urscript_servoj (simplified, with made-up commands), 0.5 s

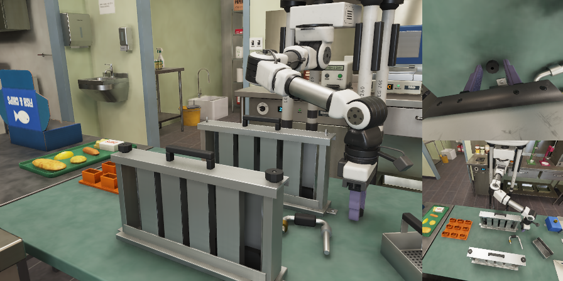R joints 5 88 -102 78 -88 79 -22, 729 328 17, -4 0 -100, 100 7 -4, 46. Torso joints 675. Base. Camera 1484 522 387, -75 -61 -27, -63 78 -3
servoj([0.0918, 1.5286, -1.7721, 1.3611, -1.5333, 1.3788, -0.3777])
rq_move(149)
set_torso([0.675])
set_base([0.000, 0.000, 0.0000])

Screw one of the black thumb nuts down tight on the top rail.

rq_move(255)
set_base([0.000, 0.000, 0.0001])
